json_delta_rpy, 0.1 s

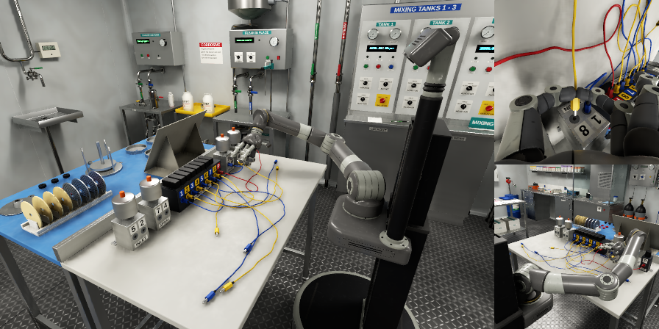R 657 -122 49, 10 61 -79, 2 79 62, 0, tips 0 -13 158, 30 107 170, 0 8 160, -30 107 170. Base. Camera 48 1048 668, 41 -81 -42, -90 -45 -2

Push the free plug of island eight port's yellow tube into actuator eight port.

{"arm": {"position": {"x": 6.8, "y": 1.4, "z": -1.8}, "rotation": {"roll": 0.0, "pitch": 0.8, "yaw": 0.4}}}
